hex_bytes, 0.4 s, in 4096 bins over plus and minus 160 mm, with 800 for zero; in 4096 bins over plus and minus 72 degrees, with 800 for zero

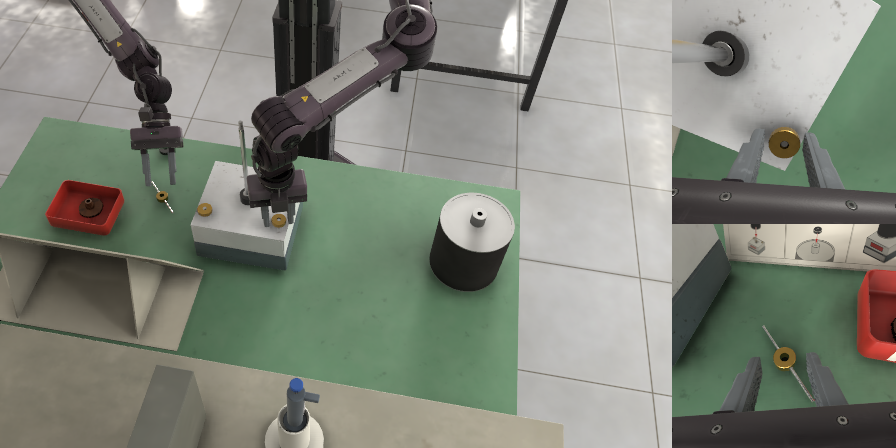R -356 1228 1032, 9 65 -76, -99 0 -11, 44. L -74 1126 853, 0 100 1, 98 0 18, 38. Base. Camera 2025, 3 80 60, 100 -4 0

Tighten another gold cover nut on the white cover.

8008008008008008009A08047FD7FF800800800DB4800800800
